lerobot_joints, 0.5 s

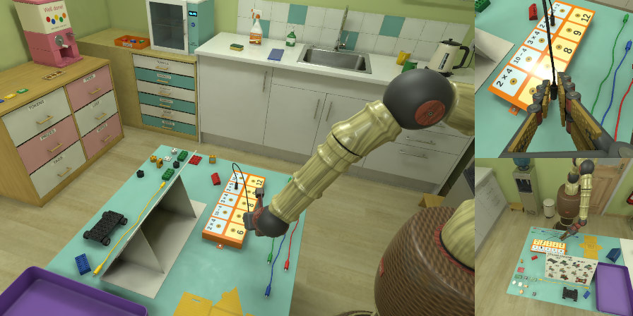R joints -19 26 48 80 -75 43 -38, 648 16 112, 36 -58 -73, -85 -53 1, 12. Torso joints 258. Base. Camera 486 689 887, 25 -76 -60, -93 -36 6
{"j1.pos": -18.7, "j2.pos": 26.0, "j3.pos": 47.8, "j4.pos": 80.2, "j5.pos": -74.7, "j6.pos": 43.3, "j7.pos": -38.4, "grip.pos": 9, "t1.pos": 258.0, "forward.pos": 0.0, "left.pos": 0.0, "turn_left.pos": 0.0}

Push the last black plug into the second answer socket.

{"j1.pos": -20.7, "j2.pos": 28.2, "j3.pos": 58.4, "j4.pos": 75.3, "j5.pos": -101.0, "j6.pos": 58.8, "j7.pos": -19.8, "grip.pos": 0, "t1.pos": 258.0, "forward.pos": 0.0, "left.pos": 0.0, "turn_left.pos": 0.0}
